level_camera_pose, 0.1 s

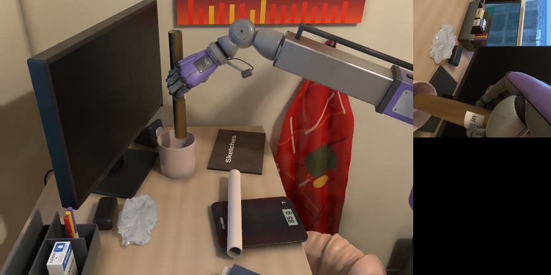R -73 428 974, -54 71 45, -59 6 -80, 28, tips 16 23 122, 22 67 123, 4 67 123, -13 62 120, -27 63 107. Camera 699, 0 51 86, 100 0 0
R482607494446571545441506420028t500500500i500500500m500500500r500500500l500500500

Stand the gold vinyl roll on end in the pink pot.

R479608497446571545441505420014t501521494i499488497m500494498r500499499
